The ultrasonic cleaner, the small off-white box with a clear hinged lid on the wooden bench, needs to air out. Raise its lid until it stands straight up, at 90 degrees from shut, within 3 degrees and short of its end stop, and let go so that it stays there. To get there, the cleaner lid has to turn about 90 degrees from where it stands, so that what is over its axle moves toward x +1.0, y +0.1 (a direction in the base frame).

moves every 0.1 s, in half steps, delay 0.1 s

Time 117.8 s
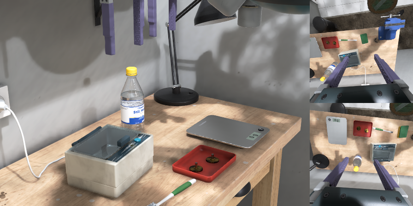C520 R506567570500600501443500418080e558516588 L486557487500600500443500418080e487509433

hold
L500512508503500504500
L500530520506498509500
L503552534509498516500
L503570546513496522500
L503582555515496525500
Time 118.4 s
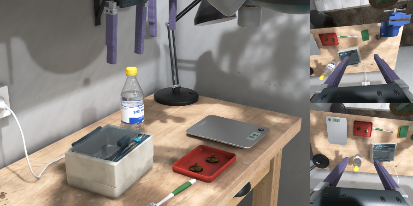C520 R506567570500600501443500418080e558516588 L486566493490599505444499417080e487514436

L504584558518496527500
L504584558518496527500
L506582558518496527500
L505582556518496527500
L503582556520496527500
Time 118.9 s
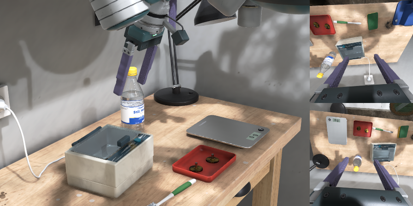C520 R506567570500600501443500418080e558516588 L487587508468593518448498415080e488529445

L503582556518496527500
L503582555518496527500e532566547
L503582556518496529500e537564550
L503580555518496529500e545560550
L504570548515496524500
